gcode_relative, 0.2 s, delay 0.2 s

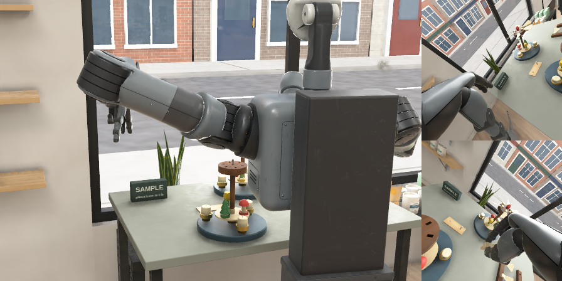R 507 -24 254, 0 1 -100, 98 20 0, 0, tips 16 34 123, 24 56 125, 6 45 64, -13 42 57. L 458 439 312, 0 0 -100, -96 27 0, 96, tips 17 10 123, 29 -103 124, 6 -103 124, -13 -40 66. Base. Camera -1096 447 670, 96 -17 -24, -17 -98 1

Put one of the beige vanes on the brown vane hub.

T1 G91 G1 X-18.6 Y34.3 Z-0.2 A-0.2 B-0.1 C1.5 S0.0
